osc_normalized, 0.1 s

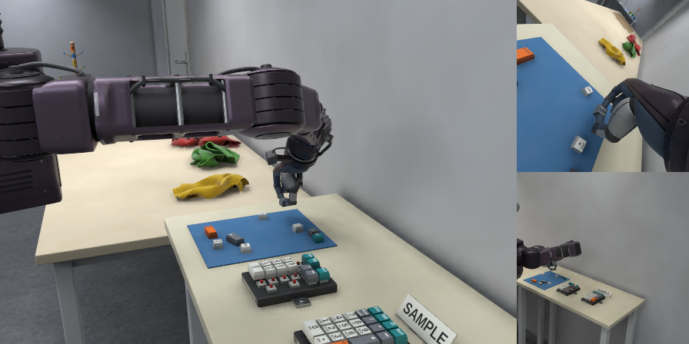R 564 3 44, 1 -1 -100, 19 98 -1, 6, tips 15 25 90, 15 51 92, 5 36 54, -8 34 49, -18 33 44. Base. Camera -20 -859 428, 50 82 -29, 85 -53 -4

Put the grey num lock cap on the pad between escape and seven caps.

[-0.034, -0.060, -0.003, 0.007, -0.007, -0.125, 1.00, 0.000, 0.000, 0.000, 0.000, 0.000, 0.000, 0.000, 0.006, -0.004, 0.000, 0.006, -0.004, -0.001, 0.006, -0.004, 0.000, 0.000, 0.000]
